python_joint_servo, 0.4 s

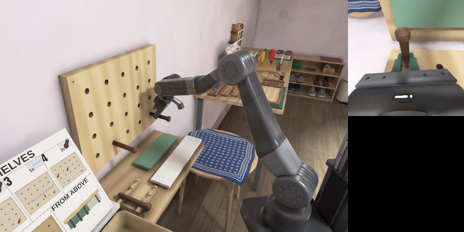R joints 47 44 63 -2 45 -15, 486 -553 161, 30 -34 -89, 53 83 -14, 19. Torso joints 392. Base. Camera 544 546 743, -12 -87 -47, -99 12 2
arm.servo_j([0.814, 0.770, 1.107, -0.027, 0.793, -0.264])
arm.gripper.move(0.019)
torso.move(0.392)
base.move(0.000, 0.000, 0.000)

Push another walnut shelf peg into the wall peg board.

arm.servo_j([0.812, 0.782, 1.086, -0.024, 0.799, -0.263])
arm.gripper.move(0.000)
